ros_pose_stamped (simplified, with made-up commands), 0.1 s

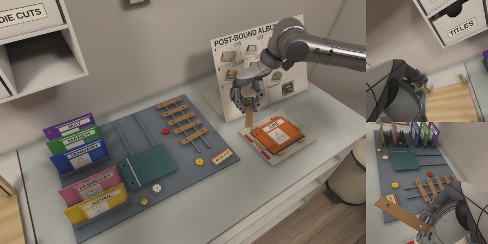R 444 -453 930, -30 10 -95, 89 38 -24, 16, tips 16 33 135, 25 65 136, 6 66 135, -12 59 132. L 673 250 1167, 0 0 -100, -100 0 0, 104, tips 9 10 133, 25 -112 135, 7 -113 135, -11 -113 131. Base. Camera 280 118 1473, 40 -54 -74, -81 -59 0
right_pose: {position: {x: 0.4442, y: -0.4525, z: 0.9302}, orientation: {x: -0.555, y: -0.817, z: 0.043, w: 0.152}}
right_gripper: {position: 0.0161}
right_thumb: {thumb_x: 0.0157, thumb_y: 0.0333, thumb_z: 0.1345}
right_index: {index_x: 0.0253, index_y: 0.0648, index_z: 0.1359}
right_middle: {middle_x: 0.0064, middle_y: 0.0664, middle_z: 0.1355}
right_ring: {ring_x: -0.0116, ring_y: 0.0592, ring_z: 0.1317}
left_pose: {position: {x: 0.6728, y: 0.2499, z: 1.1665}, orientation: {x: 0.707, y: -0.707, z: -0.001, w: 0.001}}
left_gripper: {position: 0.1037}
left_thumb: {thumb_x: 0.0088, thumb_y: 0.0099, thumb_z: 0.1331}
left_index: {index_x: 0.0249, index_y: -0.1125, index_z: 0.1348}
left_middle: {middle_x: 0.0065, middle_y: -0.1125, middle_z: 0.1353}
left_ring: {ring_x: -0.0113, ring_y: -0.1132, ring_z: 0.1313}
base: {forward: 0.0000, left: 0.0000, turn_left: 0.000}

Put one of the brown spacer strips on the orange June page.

right_pose: {position: {x: 0.4340, y: -0.4638, z: 0.9158}, orientation: {x: -0.468, y: -0.876, z: 0.030, w: 0.111}}
right_gripper: {position: 0.0012}
right_thumb: {thumb_x: 0.0157, thumb_y: 0.0415, thumb_z: 0.1325}
right_index: {index_x: 0.0243, index_y: 0.0597, index_z: 0.1342}
right_middle: {middle_x: 0.0063, middle_y: 0.0643, middle_z: 0.1344}
left_pose: {position: {x: 0.6731, y: 0.2499, z: 1.1664}, orientation: {x: 0.707, y: -0.707, z: -0.001, w: 0.000}}
base: {forward: 0.0001, left: -0.0001, turn_left: 0.000}
